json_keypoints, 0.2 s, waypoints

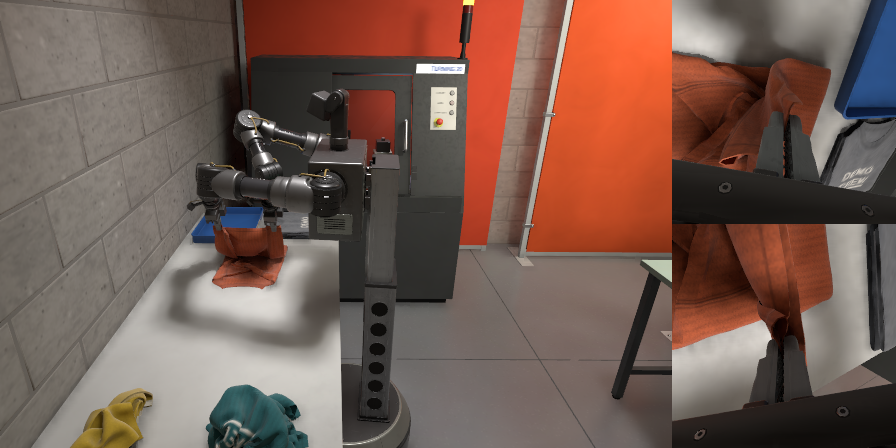R 328 -154 194, 2 -41 -91, 5 -91 41, 3. L 559 -140 194, 2 -40 -92, 5 -91 40, 4. Base. Camera -82 1531 934, 8 -92 -39, -100 -9 1
{"right": {"points": [325.4, -104.7, 303.4, 327.7, -143.0, 189.1, 328.9, -164.1, 198.6]}, "left": {"points": [556.0, -92.4, 303.5, 559.2, -151.4, 198.4, 558.0, -129.6, 188.8]}, "base": [0.0, 0.0, 0.000]}

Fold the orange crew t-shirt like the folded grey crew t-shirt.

{"right": {"points": [321.9, -90.6, 288.4, 324.2, -131.0, 175.0, 325.3, -149.2, 183.2]}, "left": {"points": [552.1, -77.7, 288.2, 555.2, -135.8, 182.8, 554.1, -117.6, 174.6]}, "base": [0.0, 0.0, 0.001]}
